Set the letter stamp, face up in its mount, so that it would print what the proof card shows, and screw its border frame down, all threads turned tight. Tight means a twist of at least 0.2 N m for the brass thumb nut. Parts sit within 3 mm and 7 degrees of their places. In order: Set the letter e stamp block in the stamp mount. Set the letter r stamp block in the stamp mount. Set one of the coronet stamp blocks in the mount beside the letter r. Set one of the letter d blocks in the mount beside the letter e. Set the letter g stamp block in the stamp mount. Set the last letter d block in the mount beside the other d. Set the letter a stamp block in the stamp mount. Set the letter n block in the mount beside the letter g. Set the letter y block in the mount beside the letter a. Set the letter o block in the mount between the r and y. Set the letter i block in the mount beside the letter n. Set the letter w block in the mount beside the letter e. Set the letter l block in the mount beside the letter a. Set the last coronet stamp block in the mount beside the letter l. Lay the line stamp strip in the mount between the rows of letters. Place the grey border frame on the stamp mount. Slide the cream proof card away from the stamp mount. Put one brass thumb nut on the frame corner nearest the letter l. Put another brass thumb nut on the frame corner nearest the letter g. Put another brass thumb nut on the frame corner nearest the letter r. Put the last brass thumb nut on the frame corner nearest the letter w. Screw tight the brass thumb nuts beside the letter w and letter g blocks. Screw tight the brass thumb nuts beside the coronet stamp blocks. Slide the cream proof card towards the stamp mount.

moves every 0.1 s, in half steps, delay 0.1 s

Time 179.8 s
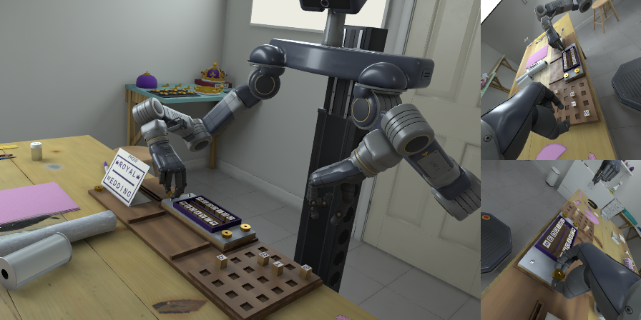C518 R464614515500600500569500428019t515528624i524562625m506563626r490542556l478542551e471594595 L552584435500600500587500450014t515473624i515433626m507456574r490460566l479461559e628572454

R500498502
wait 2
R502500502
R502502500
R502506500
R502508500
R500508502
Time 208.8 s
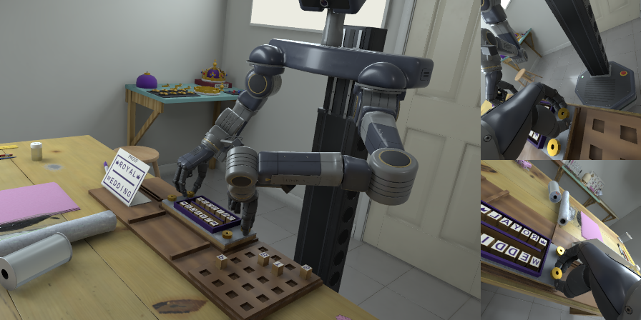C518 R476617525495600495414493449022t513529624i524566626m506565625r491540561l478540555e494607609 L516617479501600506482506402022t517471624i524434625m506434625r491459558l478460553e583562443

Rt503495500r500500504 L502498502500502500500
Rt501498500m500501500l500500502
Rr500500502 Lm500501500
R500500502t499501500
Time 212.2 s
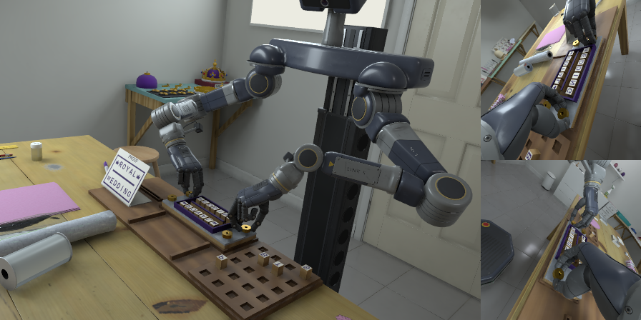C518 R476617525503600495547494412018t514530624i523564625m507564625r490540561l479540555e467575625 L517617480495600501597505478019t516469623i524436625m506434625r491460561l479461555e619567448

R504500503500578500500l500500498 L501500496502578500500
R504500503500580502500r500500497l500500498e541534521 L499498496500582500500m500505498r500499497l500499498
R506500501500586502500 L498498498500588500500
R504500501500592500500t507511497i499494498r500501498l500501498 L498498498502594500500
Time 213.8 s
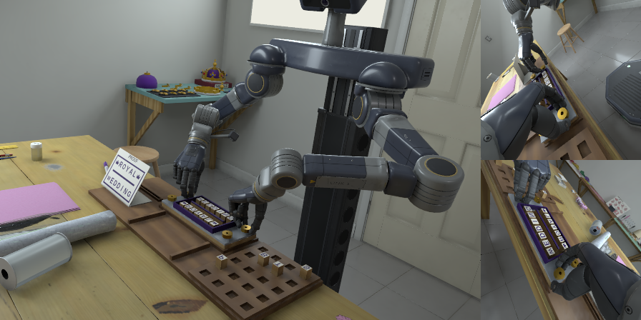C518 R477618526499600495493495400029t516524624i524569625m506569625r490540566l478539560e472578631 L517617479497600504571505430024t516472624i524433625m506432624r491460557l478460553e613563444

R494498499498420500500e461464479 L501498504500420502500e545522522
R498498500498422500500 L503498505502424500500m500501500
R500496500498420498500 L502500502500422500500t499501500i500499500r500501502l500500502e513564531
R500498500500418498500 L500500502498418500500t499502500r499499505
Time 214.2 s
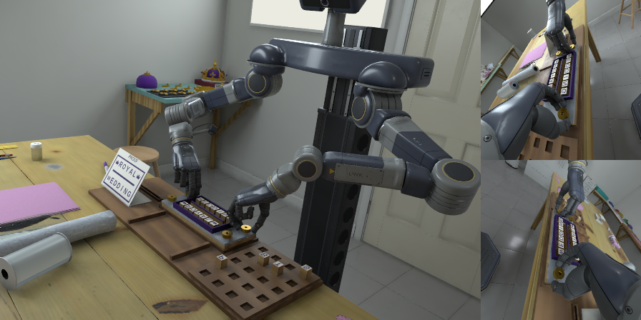C518 R475617526503600495551494414028t515525624i524569625m506568625r490540566l478539560e464572624 L517617480495600501598505482025t516472624i524433625m506432625r491460557l478460553e620571450

R500500498500412500500 L500500502498412500500m500501500
R500502498500400500500e456476401 L498500500498400502500r499500503l500500502
R502500498500396500500t500505500i500496500 L500498500498394502500t499497500i500504500m500504500r500500505l501501505
R502500498500408500500e471470398 L502498500500406500500
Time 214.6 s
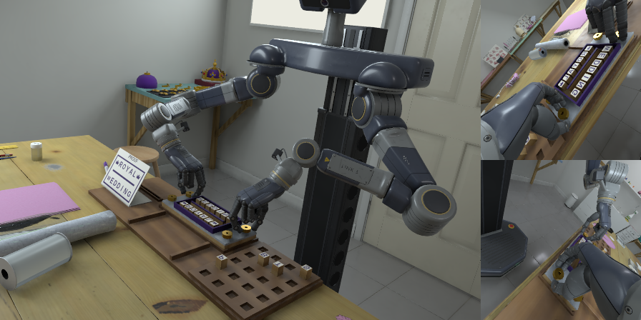C518 R475617525506600498595493468028t515525624i524569625m506568625r490540566l478539560e455568603 L517617480494600497587507550026t515473624i524432625m506433625r490460562l478460556e607593461

R502500498500440502500t500505500i500496500 L504502503500438498500i500504500m500504500r500500503
R502500500502500502500t499500500 L504502503498498498500t501500500i500499500m500499500
R502500502502554502500t499504499m500498500l501500499 L504502501498554498500t501496499i499501499m500502499r500500499l500500499e556460467
R503500505500590500500t500508498i499497499m500496499r500500497l501500498e526524596 L504502499498590498500t501492498i499503499m500504498r500500497l500500498
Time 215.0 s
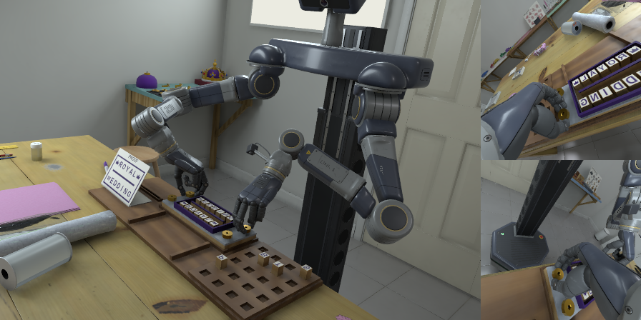C518 R475617525506600499598494483022t515529625i524565625m506568625r490540566l479539560e455567601 L517617480495600496577506563022t515472624i524435625m506434625r490460566l479461559e605594462

R503500505498604500500t502511497i499495499m500495499l501500497 L504502499498604498500t500490498i499505499m500505498l501500497
R504500503498598500500t502510497i499496499r500500497e542524597 L504500499500600500500r500500497
R502500500500588500500i500495499m499496499r500500497l501500497 L504500499502590500500i500505499m500505499r500500497l501499497
R502500500500582500500t502507498i500496499m499497499r500500497 L502500498502582500500r500500497
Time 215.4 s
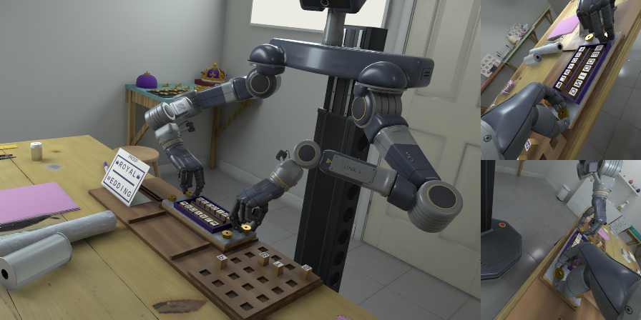C518 R476617525504600495568494427019t514531624i523564625m507566625r490540563l479539557e463572622 L517617480494600499600506504019t516469624i523435625m506435625r490460563l479461557e619572450

R504500503500578500500l500500498 L500500498502578500500t500494498r500500497l500500498e488426465
R504498503500576500500i499497499r500500497l500500498 L501498496502574500500m500506498r500500497l500500498
R504500503500576500500t501508498i499496499m500497499l500501498 L500498498502576500500e464496488
R504500501500580500500t502507499r500501497l500501498 L500498498500582500500r500499497l500499498e450534497
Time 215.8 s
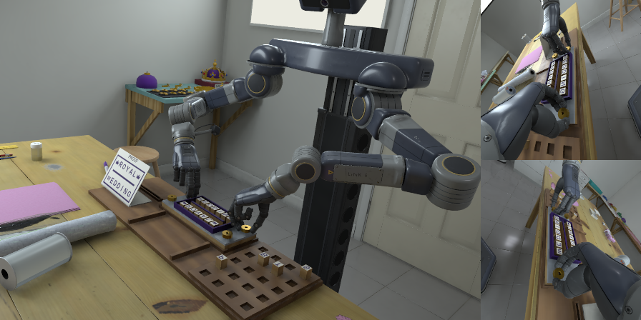C518 R476617525501600494517494402019t514531624i524564625m506566625r490540559l479539554e470574631 L517617479495600502586505449019t516469623i524435625m506435625r490460559l479461554e615562445

R504500501500584500500t502507499i499495499m500496499e544570489 L500498500502586500500
R502500500500590500500t503508498m500495498l500501499 L500498500502590500500
R500500500500596502500t503509497i499494498r500501499l500501499 L500500500500596500500t499493498m500505498r499499499l500499499
R500498500500596502500t502506499i499497499m500497499 L500500500500596500500t499496499i499503499m500503499r500499499
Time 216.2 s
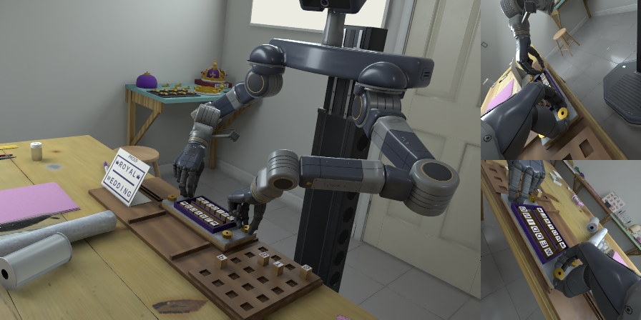C518 R476617525498600494454494411018t514531624i524564625m506566625r490541557l479540552e480592625 L517617479497600506536506407019t516469623i524435625m506436625r490459557l479460552e598566443

R500498500500586500500t500501500i500499500m500500501r500499500l500499500 L500498500500584500500t500499500i500501500m500501500r500500501l500500501e401478497
R502498500502564500500t499499500i500502500m500502500r500499501l500499501 L500498500498562500500t500501500i500498500m500499500r500501501l500501501
R504500503504534501500t499498500i500503500m500504500 L502498500498532500500t500502500i500497500m500497500
Ri500503500m500504500
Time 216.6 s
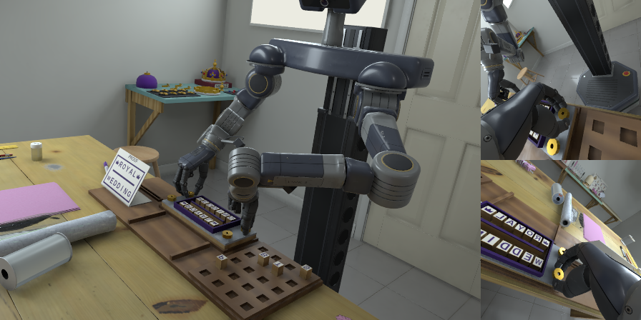C518 R476617525495600496414494450023t514529624i524566625m506567625r490540558l478540552e486603609 L517617479501600506481506402022t516471624i524434625m506434625r490459558l478460552e583563443

Ri500502500m500502500
Rm500499500
R500502502500488500500 L500500502500488500500
R500500502500462500500 L502500502500462500500e537506496
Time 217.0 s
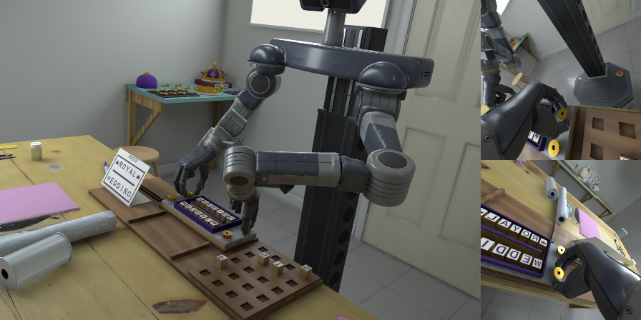C518 R476617525495600497414494449025t513528624i524568625m506569625r490541558l478540552e486603610 L517617479501600506482506402024t516472624i524432625m506432625r490459558l478460552e583563443

R502498502500436500500t501498500r500500502l501500502e469450576 L504500503500436500500t500501500r500500502l501500502
R502500502500414500500l500500502 L504498503500416500500t500502500r500500504l501502503
R501500504500404500500t501498500r500501504l501499505 L504498503500404500500l501501505e602522511
R499500504500406500500r500500504l500499504 L502500500500406502500m500499500r500500502
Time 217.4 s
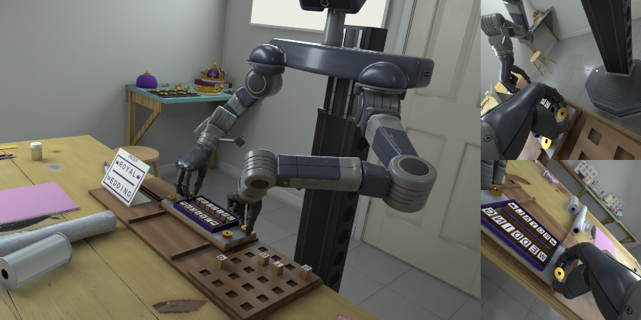C518 R476618525497600496451495413026t514526624i524568625m506568625r490541560l478540554e478588627 L517617479498600505533506406025t515473624i524432625m506433625r490460561l479461555e602566443

R498498502498410498500l500500504 L502500500500412502500r500500502l500500501e583500514
R498498500498414498500m501500500l500500502e449416512 L502500502500416500500r500500502l500500501
R496498499498420500500r500500502 L504500503500420500500
R496498499498422500500 L503498505500422500500e536506514
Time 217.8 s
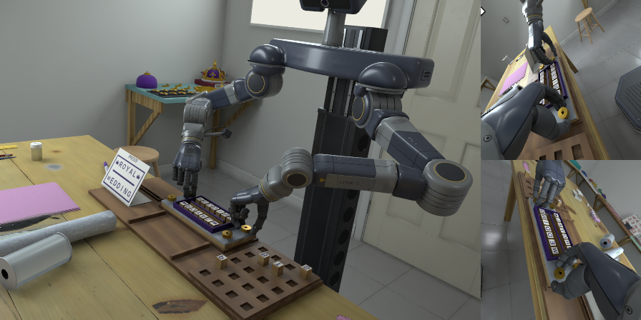C518 R476618526500600495515495401028t515525624i524568625m506569625r490540563l478539559e467570630 L517617479495600502584505446026t515473624i524432625m506432625r490460563l479461557e617565446

R498496500498422498500 L503498505500422500500r500500501
R500496498498420498500 L501500504500420500500
R502498498498418500500 L500500502500418502500
R502500498500410500500m499500500 L498498500500410502500
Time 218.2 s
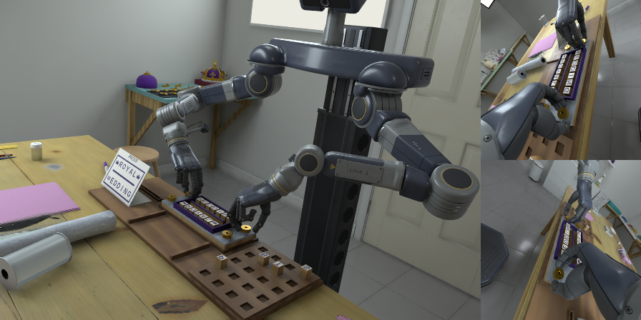C518 R475617525504600495568494427027t515526624i524568625m507568625r491541565l479539559e460568619 L517617480495600500600505502027t515473624i524432625m506431625r490460564l479461558e619577453

R500502498502396500500e458480391 L498498500498396500500l500500501
R500502498500398500500t500505500i499495500m500496500r500500501l500500501 L500500500498396500500t500497501i500504500m500504500r500500502l500500502
R500500498500414500500e478476403 L502500500498410500500
Rt500505500i500495500m500496500 L504500503498456498500i500504500m500504500
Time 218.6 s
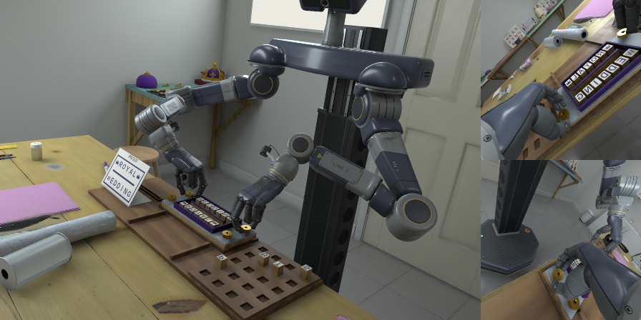C518 R475617525507600499599493490023t515528624i524566625m506566625r491541565l478539559e453564597 L517617480494600496573507568024t515473624i524434625m506433625r490460565l479461559e601597464

R502500502502516502500t500502500i500499500m500500499 L504502503498516498500i499500500m501500500
R503502505502568502500t501507498i500498499m500499499r500500499l501500498e514518571 L504502499498566498500t500495498i499501499m500502499r500500499l500500499
R503502505500598502500t502511497i499496498m500496498r500500497 L504502499498598498500t500490497i499503499m500503498r500500497l501500497e599416444
R503500505498604500500l501500497 L506502499500606498500t500489497i500505499m500504499
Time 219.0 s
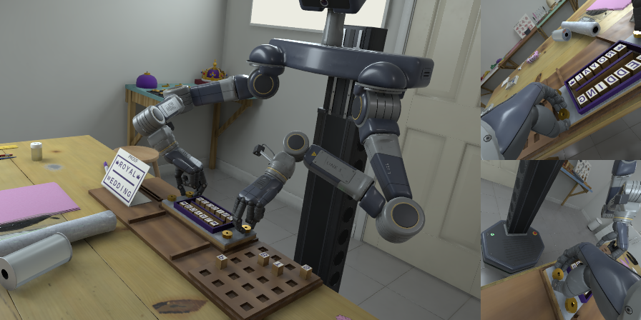C518 R475617525505600499595495469020t514529624i524564625m506565625r491541565l479539559e456566609 L517617480495600496586507551021t516471624i523435625m506435625r490460566l478461559e612588458

R504498503498596500500t503511497i499495499m500494499r499500497l501500497e539514592 L504500499502596498500t499491498m500504499r500500497l501499497
R502500500500586500500r499500497 L502500498502586500500i499506499m500505499r500500497l501499497
R502500500500582500500l501500498 L502500498502580500500m500506498
R504498503500578500500t502509498r500500497l500500498 L503500496502576500500r500500497l500500498e485438471
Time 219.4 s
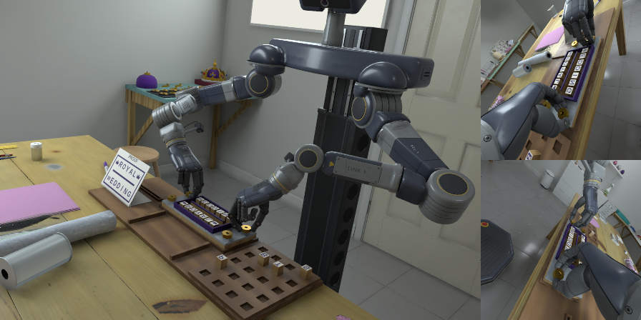C518 R476617525503600495546494411018t515531624i524563625m507565625r490540561l479539555e464568626 L517617480495600501597505477019t516468624i524435625m506434625r490460561l479460555e619565447

R504500503500574500500l500500498 L501500496500574500500r500500497l500500498
R504500503500576500500t501510497r500501497l500500498 L498498498500576502500e461510491
R504500503500578502500t502510497m499494497l500501498e535552510 L498498498502580500500r500499497l500499498e447536499
R504500503500580502500r500501498 L500498498502582500500
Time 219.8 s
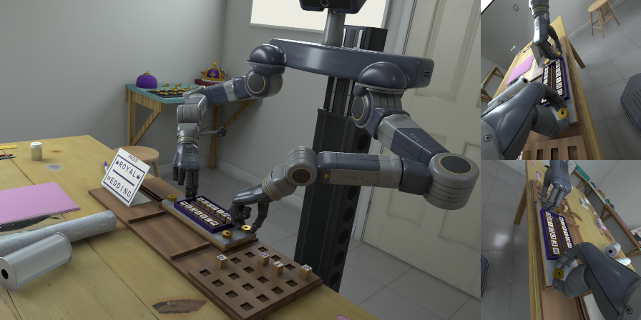C518 R476617525500600494491494401018t514531624i524564625m507565626r490541558l479539553e470573632 L517617479496600504570506428019t516469624i523435626m506435625r490459558l479460553e611565445

R502500500500588500500r500501498l500501499 L500500500500590500500
R502500500500598500500 L498500500500600498500e393486486
R502498500500596502500t501505499i499497499m500497499 L498498500500596498500t499496499i500503499m500502499
R500498500500584502500t499500500i500499500m500501500r500499501 L500498502500582500500t500499500i500499500m500500501e405478498
